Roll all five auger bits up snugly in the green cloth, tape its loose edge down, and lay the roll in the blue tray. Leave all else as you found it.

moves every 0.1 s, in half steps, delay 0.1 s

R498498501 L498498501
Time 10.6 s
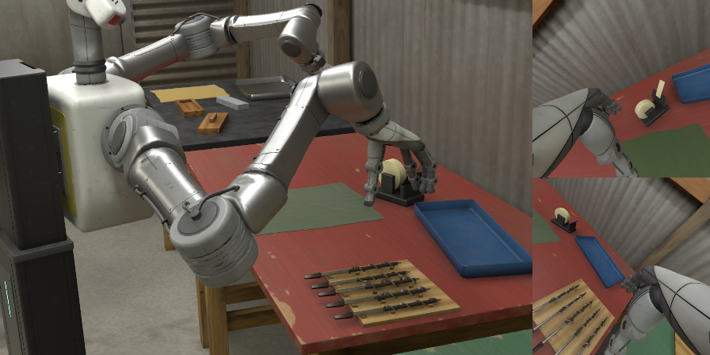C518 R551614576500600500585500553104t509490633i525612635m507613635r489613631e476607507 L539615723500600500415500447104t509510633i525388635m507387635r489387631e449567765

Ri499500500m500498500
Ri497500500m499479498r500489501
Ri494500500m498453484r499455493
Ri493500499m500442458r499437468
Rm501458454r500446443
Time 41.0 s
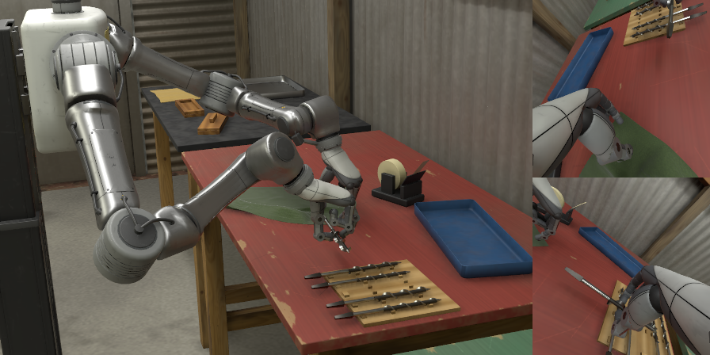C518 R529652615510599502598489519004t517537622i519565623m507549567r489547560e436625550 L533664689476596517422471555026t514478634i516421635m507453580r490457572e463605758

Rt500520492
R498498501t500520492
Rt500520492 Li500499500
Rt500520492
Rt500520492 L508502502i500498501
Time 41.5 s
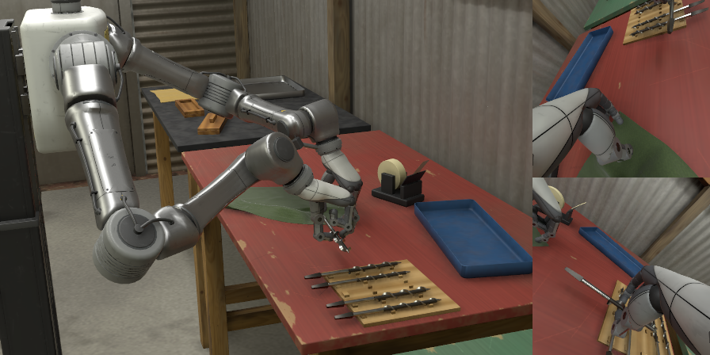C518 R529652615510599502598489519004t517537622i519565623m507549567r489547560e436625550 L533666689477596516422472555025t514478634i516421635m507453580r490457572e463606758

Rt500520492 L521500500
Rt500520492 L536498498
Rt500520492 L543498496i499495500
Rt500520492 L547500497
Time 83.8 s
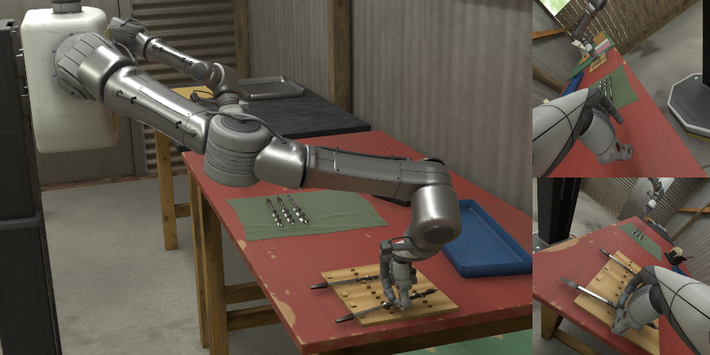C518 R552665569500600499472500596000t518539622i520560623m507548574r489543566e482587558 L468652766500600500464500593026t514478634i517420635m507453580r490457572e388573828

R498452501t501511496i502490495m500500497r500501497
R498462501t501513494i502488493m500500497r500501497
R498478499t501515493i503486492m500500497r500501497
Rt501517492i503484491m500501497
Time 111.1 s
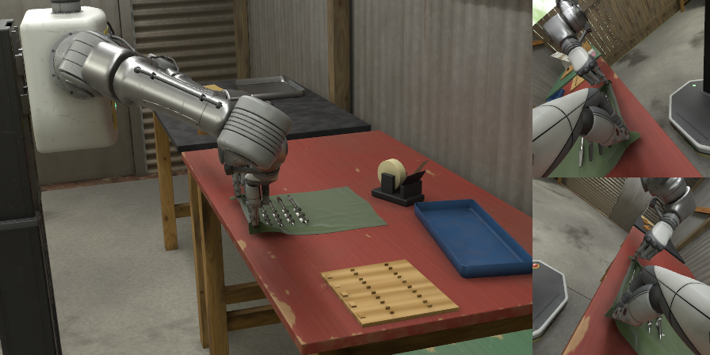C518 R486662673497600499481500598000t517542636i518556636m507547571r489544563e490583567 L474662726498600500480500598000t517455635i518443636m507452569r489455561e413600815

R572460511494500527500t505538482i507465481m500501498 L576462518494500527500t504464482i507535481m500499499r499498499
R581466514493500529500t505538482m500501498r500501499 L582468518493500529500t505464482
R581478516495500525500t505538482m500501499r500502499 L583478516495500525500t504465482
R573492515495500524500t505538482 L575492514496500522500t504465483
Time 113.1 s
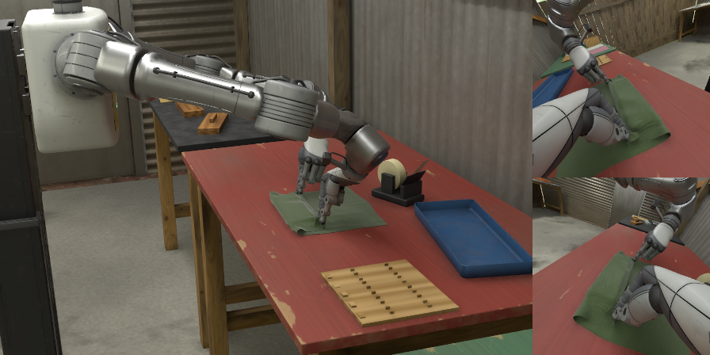C518 R525665680469595494481500598000t517542636i518556636m507548568r489547560e504580594 L515665735469595494481500598000t518454635i518442636m507451568r488453560e449597792

R498500493t498493498i499510499m500500507r500499507 L496500505t497511499i499490499m500501506r501503508
R500500494t497480499i499517500m500499511r500497509 L496500505t496523500i498478500m500502509r500500507
R500500494t496478499i498525499r500499506 L496500507i498481501m500501508r500501506
R500500492t497484500i499519500m500499504r500498505 L496500507t497517500i498485500m500501504r500501504
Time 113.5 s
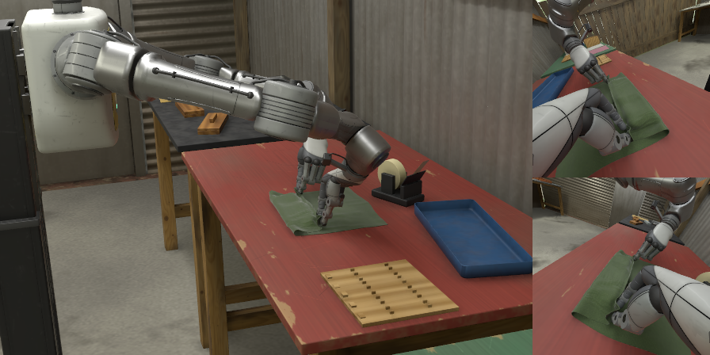C518 R526665679470595494481500598010t515531634i517567635m507547577r489544568e504580594 L514665736469595494481500598009t516467634i517430636m507453576r489455568e448597793

R498498491t499495500i499508500m500500502 L496498507i500494499m500500502
R498498491 L495498509m500500502
R498498491 L495498509
R498498491i500499500 L497498510
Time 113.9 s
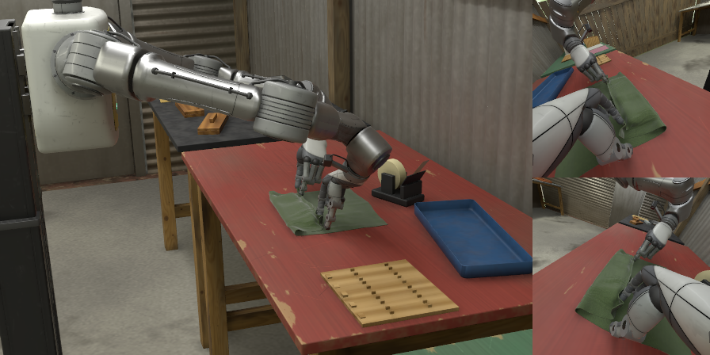C518 R526665677470595494481500598026t514521634i516580635m507547580r489543572e503580592 L514665738469595494481500598025t514478634i517420635m507454580r489457571e447597793

R501498490 L497498510
R501498490 L497496510e504492499
R499488489 L497486510
R501466490 L497466510501500498500
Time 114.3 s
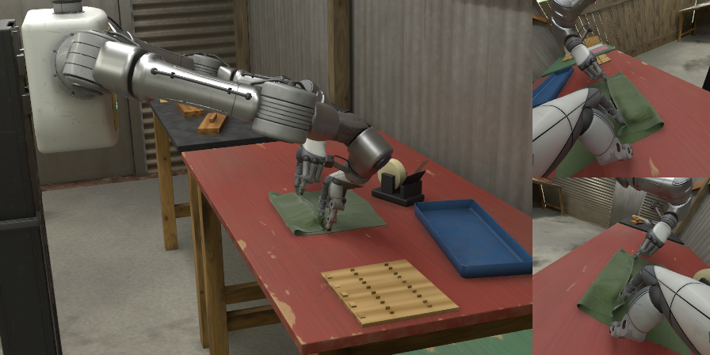C518 R526665675470595494481500598026t514521634i516580635m507547580r489543572e503580591 L514665740469595494481500598025t514478634i517420635m507453580r489457571e447597794

R514452494501500496500 L510454509501500496500
R543460509501500488500e509478517 L543460509503500488500
R572476519504500480500e514490537 L575476508504500480500
R590494529505500476500e514506552 L593494504505500476500
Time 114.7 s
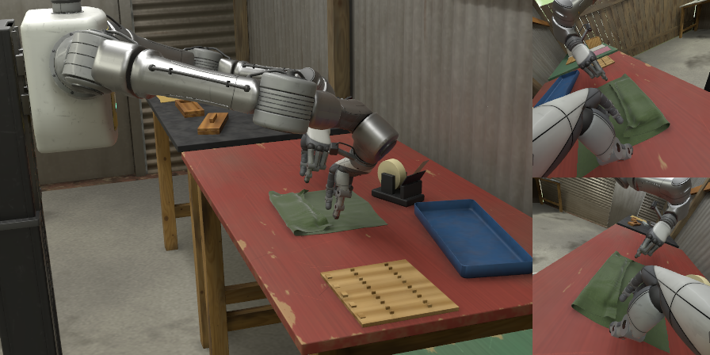C518 R533657676475597495481500598026t514521634i516580635m507547580r489543572e503575590 L520657742475597495481500598025t514478634i517420635m507453580r489457571e448592795

R593504532505500475500e513516560 L599504504505500475500
R589508531504500474500e510518564 L595506503506500473500
R577506527503500476500e507518561 L582504504505500475500
R558502521504500480500e504516549 L562502502506500481500
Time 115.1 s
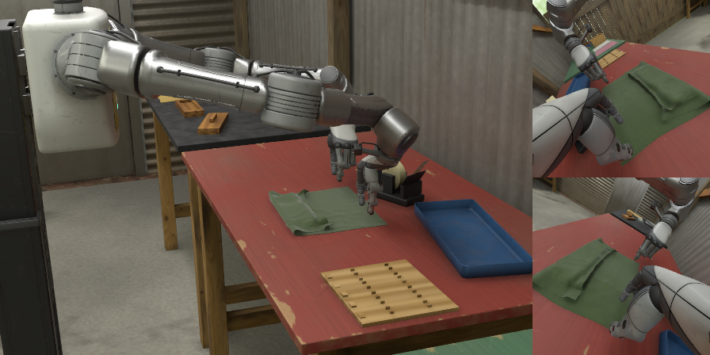C518 R554659682492600498481500598026t514521634i516580635m507547580r489543572e506577601 L542658743492600498481500598025t514478634i517420635m507453580r489457571e458591784

R538500513504500487500e502512536 L537502501504500487500
L517500499
R501498502
R498498501499500498500
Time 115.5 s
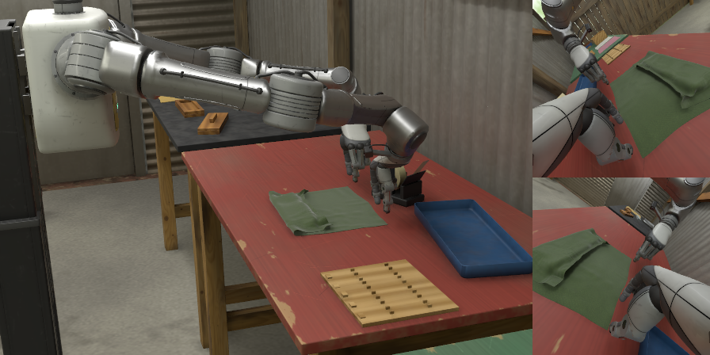C518 R561659685499600500481500598026t514521634i516580635m507547580r489543572e507579607 L550659743499600500481500598025t514478634i517420635m507453580r489457571e463590777

hold
R496498499
hold
hold
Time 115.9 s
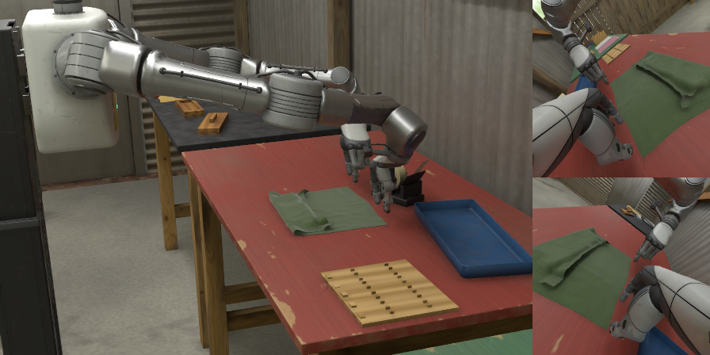C518 R561659685500600500481500598026t514521634i516580635m507547580r489543572e507578607 L550659744500600500481500598025t514478634i517420635m507453580r489457571e463590777

hold
R496496501 L494494500
hold
hold
hold
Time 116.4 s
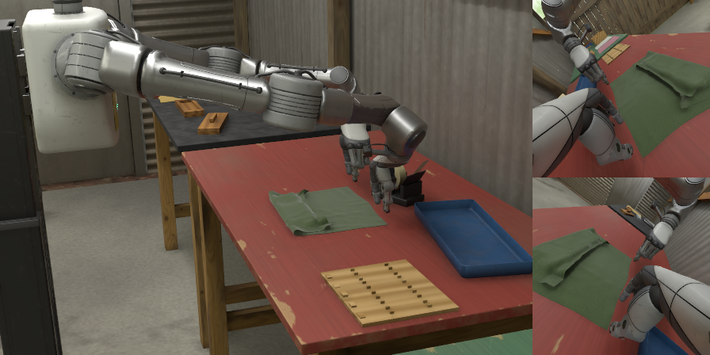C518 R561659685500600500481500598026t514521634i516580635m507547580r489543572e507578607 L549659744500600500481500598025t514478634i517420635m507453580r489457571e463590778

R493514504t500503500i500497500 L485514500t501497500i500501500
R488530507t500502500i500499500 L477530501t501495500i500504500
R488534507t501506499i501495499m500500499r500500499 L479534502
R490526505t500501500i500498500m499500500r500501500 L485526500
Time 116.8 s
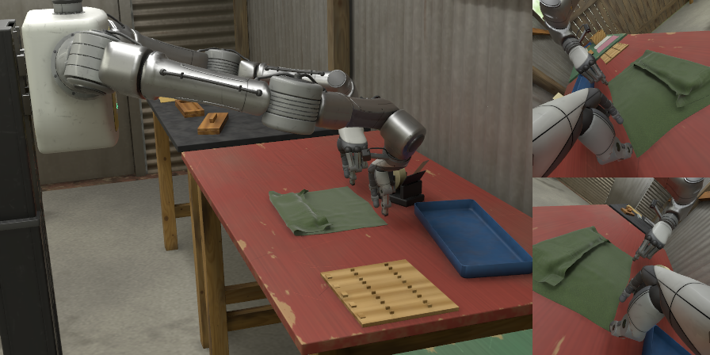C518 R560662685500600500481500598023t514523634i516578635m507547580r489543572e506581608 L547662744500600500481500598022t514476634i517421635m507453580r489457571e461592779

R493522504i500499500 L490522499
R496518501t500504500i500497500m500500499r500500499 L494518498t500495499i500505499m500500498r500500499
R498510499t500501500i500499500m501500500r500499500 L496510499t500500501i499501500m500499500r500500501
Rt500502500i500499500 Lt500499500i500501500
